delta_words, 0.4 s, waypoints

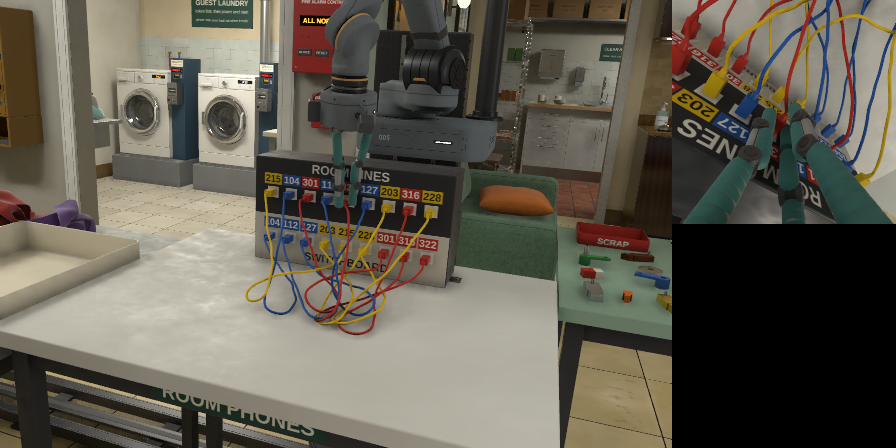R 26 239 1075, 0 99 11, -47 10 -88, 18. Base. Camera 396, 1 26 97, 100 -5 0

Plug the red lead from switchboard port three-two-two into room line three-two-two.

R right 0 open 15 B500500500
